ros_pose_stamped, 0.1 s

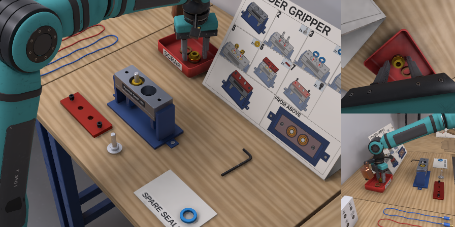R 787 151 23, 0 0 -100, -86 50 0, 46. Camera -18 -731 956, 45 56 -70, 77 -63 0
pose: {position: {x: 0.7868, y: 0.1509, z: 0.0232}, orientation: {x: 0.499, y: -0.867, z: 0.001, w: 0.001}}
gripper: {position: 0.0457}

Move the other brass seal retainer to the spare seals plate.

pose: {position: {x: 0.7861, y: 0.1501, z: 0.0261}, orientation: {x: 0.499, y: -0.867, z: 0.001, w: 0.001}}
